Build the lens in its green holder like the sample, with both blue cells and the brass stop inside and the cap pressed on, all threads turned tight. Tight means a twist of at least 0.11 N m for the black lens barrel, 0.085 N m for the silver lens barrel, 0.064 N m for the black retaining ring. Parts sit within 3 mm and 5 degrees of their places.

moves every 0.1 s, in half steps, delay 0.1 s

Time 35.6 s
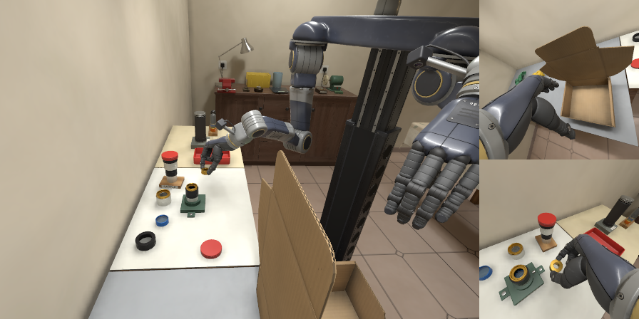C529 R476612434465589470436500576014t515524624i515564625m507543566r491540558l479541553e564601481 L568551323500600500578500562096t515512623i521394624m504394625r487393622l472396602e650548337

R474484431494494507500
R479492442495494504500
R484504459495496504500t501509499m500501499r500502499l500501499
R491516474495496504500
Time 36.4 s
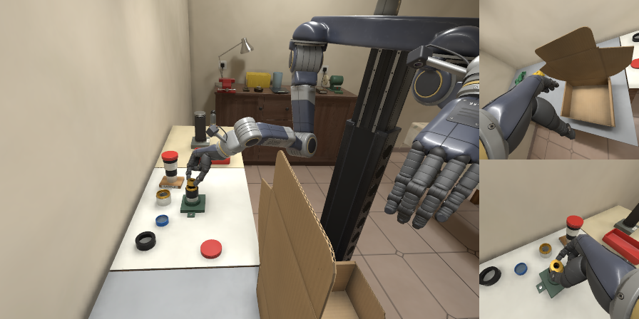C529 R469611416462585464431500573015t515524624i515564625m507544563r490542556l478542551e564597463 L568551323500600500578500562096t515512623i521394624m504394625r487393622l472396602e650548337

R499500503
R496502506498500501500
R495506509
R497508508498500501500
R500508504
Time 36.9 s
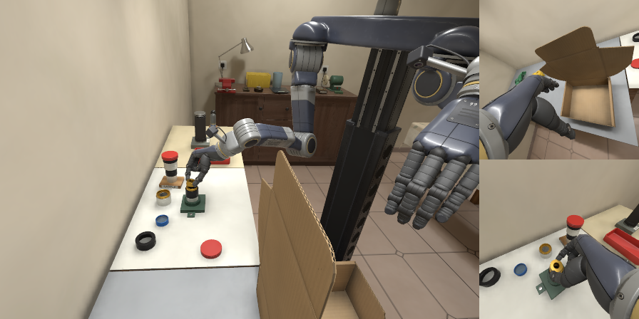C529 R468612417462585463431500573015t515524624i515564625m507544563r490542556l478542551e564597464 L568551323500600500578500562096t515512623i521394624m504394625r487393622l472396602e650548337

R502508504
R502508504
R502504504503500497500
R502500505508500492500t502509498m500501499r500501499
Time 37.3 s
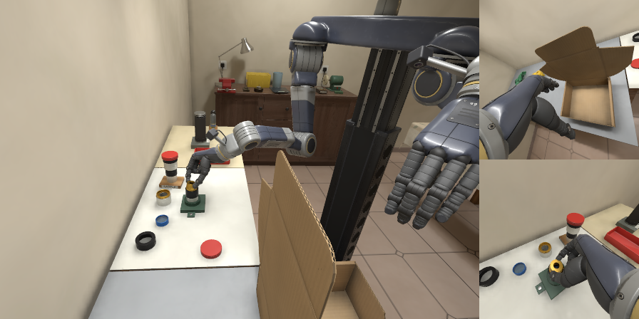C529 R468614417462585463431501573015t515524624i515564625m507544563r490542556l478542551e564598465 L568551323500600500578500562096t515512623i521394624m504394625r487393622l472396602e650548337

R499502503515500485500
R494504496520500480500
R495502498513500485500
hold
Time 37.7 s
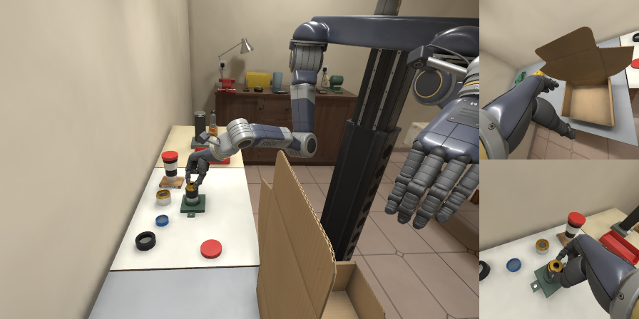C529 R468615417473592473431501573015t516524624i515564625m507545563r490543556l478542551e561594456 L568552323500600500578500562096t515512623i521394624m504394625r487393622l472396602e650548337

hold
R501500502500502500500t500507499i501494499
Rt500502500i500498500
Rt500499500i500501500
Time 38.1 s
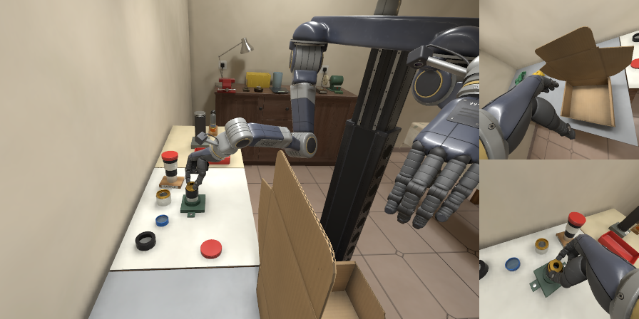C529 R468615417473593474432501573016t516524625i515564626m507545562r490543556l478542551e561594455 L568551323500600500578500562096t515512623i521394624m504394625r487393622l472396602e650548337

R499496503t500498500i500502500
R499474503t500497500i500503500
R495456502502498499500t500496500i500504500
R466466502511494491500t500489500i500513500m500499505r500498504l501498503
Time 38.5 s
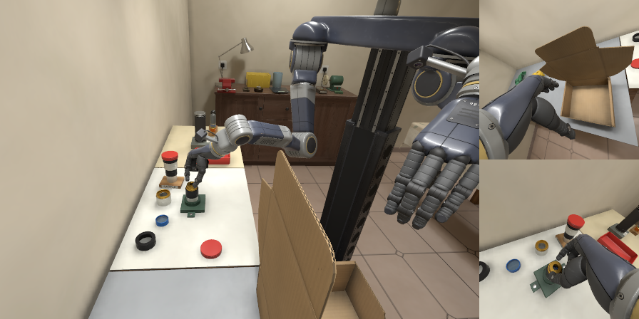C529 R468610417473593474431500573021t516521625i515568626m507545562r490543556l478542551e560593453 L568551323500600500578500562096t515512623i521394624m504394625r487393622l472396602e650548337

R435488502520488480500t500482500i500521500m500498507l500499503
R418512501524486476500t499478500i500525500m500498507r500498507l500499504
R415530500525488478500t499486500m499500506l500499502
R430540500521490482500m499500505r500500504l501497504
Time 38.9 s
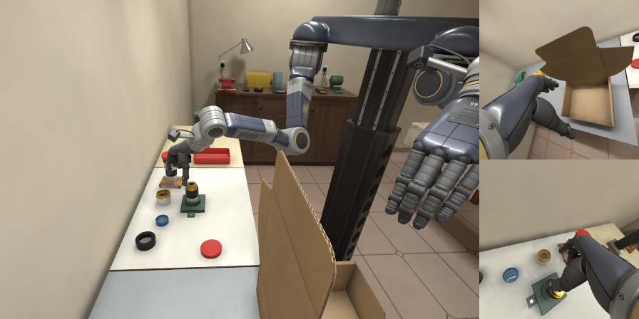C529 R452612418492599490425501566055t515498625i515594626m506543571r490540563l478541555e545582440 L568552323500600500578500562096t515512623i521394624m504394625r487393622l472396602e650548337

R449542503517490488500r500500502l501498503
R469542503512492493500r500500502
R483536501507496495500r500500502l500500501
R494522501l500500501
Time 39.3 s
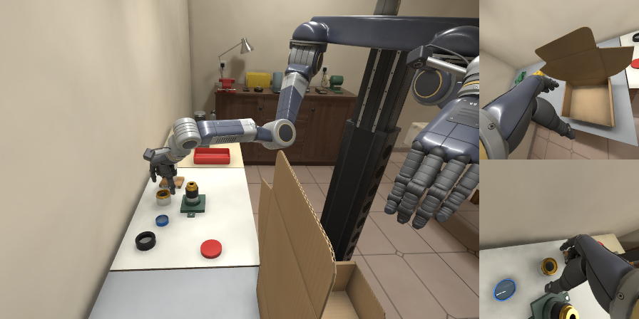C529 R444621418500600499422501562057t515497625i515596626m506543574r490540565l479538558e536578439 L568551323500600500578500562096t515512623i521394624m504394625r487393622l472396602e650548337

R499506503500500500500
R502500504l500501501
hold
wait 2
R501518502t500507500i500493500
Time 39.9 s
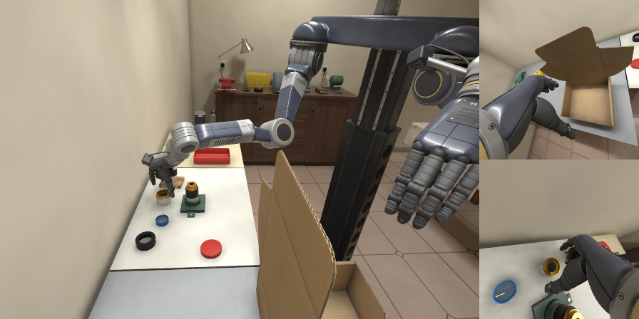C529 R444622418500600500422500562057t515497625i515596626m506543574r490540566l479539559e535578439 L568551323500600500578500562096t515512623i521394624m504394625r487393622l472396602e650548337

R502536504t500510500i500489500
R502538504t500509500i500489500
R501530502t500509500i500490500
R501516502t500509500i500489500
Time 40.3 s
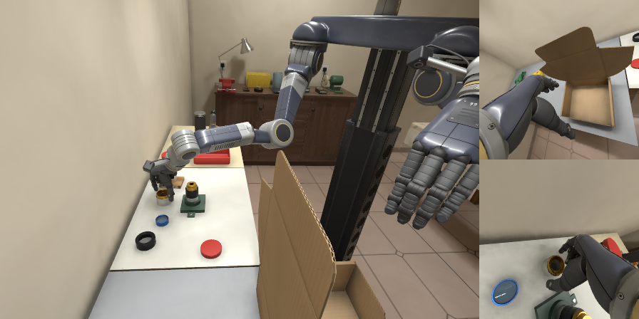C529 R444629418500600500422501562042t515507625i515584626m506543574r490540566l479539560e534579440 L568551323500600500578500562096t515512623i521394624m504394625r487393622l472396602e650548337

Rt500508500i500489500
Rt500508500i500495500
Rt500508500i500500499
Rt500499499i500495499
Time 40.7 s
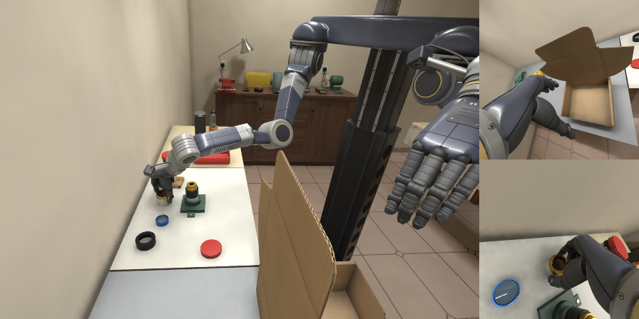C529 R444631418500600500422500562029t515515625i515575626m506543574r490540566l479539560e534579441 L568551323500600500578500562096t515512623i521394624m504394625r487393622l472396602e650548337

Rt501502499i501489498m500500498r500500498l500500499
R502500504t501506499i501484498m501500497r500500497l501500497
Rt501510499i501488498m501500497
R502498504t501513498i501489498m500500497r500500497l501501497
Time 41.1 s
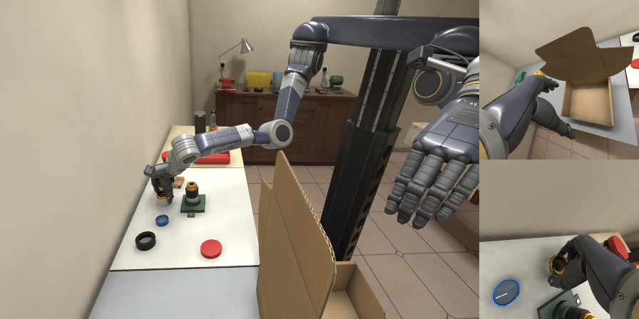C529 R444631418500600499422500562028t515514625i515571625m506543572r490540564l479539558e535579441 L568551323500600500578500562096t515512623i521394624m504394625r487393622l472396602e650548337

Rm500500497r500500497
Rm500500497l500500498
Rt500512499m500500497r500500497l500500498
R502486504501498502500
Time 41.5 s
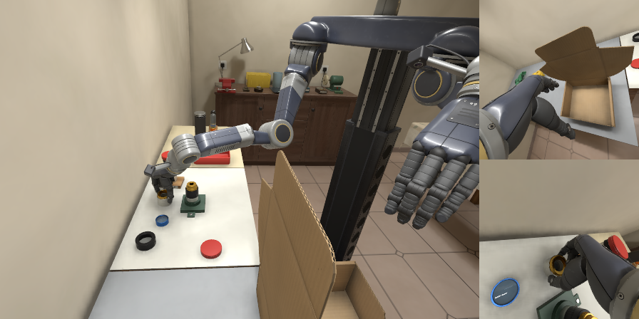C529 R444631418500600499422501562028t515515624i515572625m507543568r490540561l479540555e535579441 L568551323500600500578500562096t515512623i521394624m504394625r487393622l472396602e650548337

R503464503500494500500m500500497r500501497l500501498e509496492
R512442501500482500500e522502490
R522422501500468500500
R538418501500456500500m500501498r499501498l500501498
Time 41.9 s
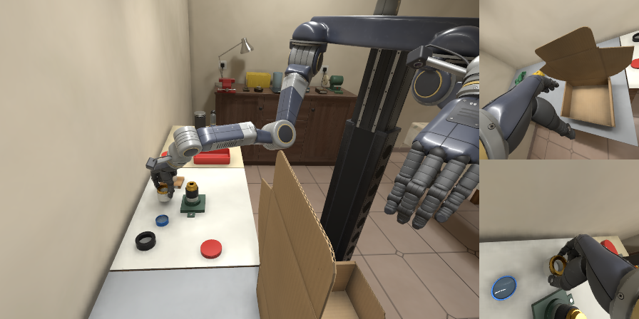C529 R445624418500600500418500557028t515514625i515572625m506543565r491541558l479541553e538580440 L568551323500600500578500562096t515512623i521394624m504394625r487393622l472396602e650548337

R548422501500446500500
R553432501500440500500
R553446501500440500500
R548462501502442499500
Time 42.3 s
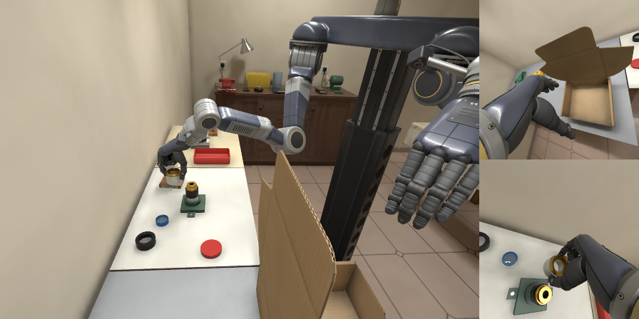C529 R455607417500600499402500520028t515514625i515572625m506544563r490542556l478542551e547586443 L568551323500600500578500562096t515512623i521394624m504394625r487393622l472396602e650548337

R544476500502448499500
R539490500500454500500
R531504502499460498500
R523518503499468498500
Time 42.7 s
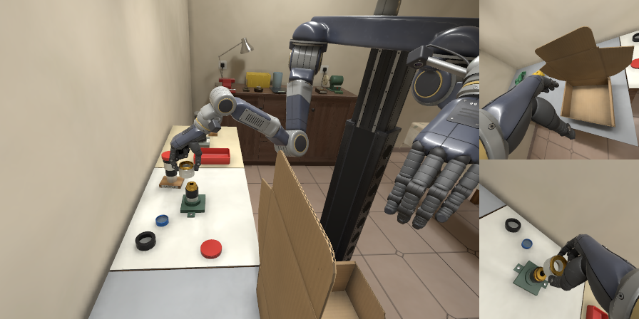C529 R466601416499600500403500476028t515514625i515572625m506544563r490542556l478542551e552591451 L568551323500600500578500562096t515512623i521394624m504394625r487393622l472396602e650548337

R514528502500480500500
R505524502500490500500
R502512504
hold
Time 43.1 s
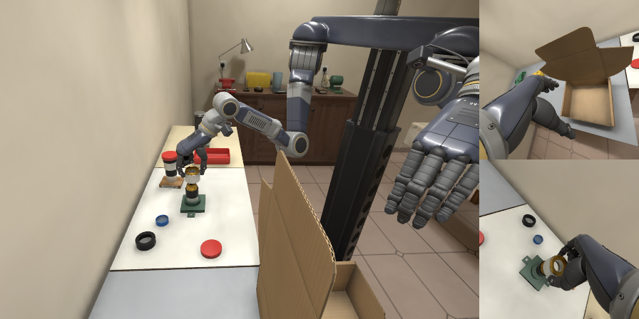C529 R468606416500600500407500463028t515514625i515572625m506544563r490542556l478542551e553594455 L568551323500600500578500562096t515512623i521394624m504394625r487393622l472396602e650548337

R501498502
hold
hold
R497502499501498497500
R494506496
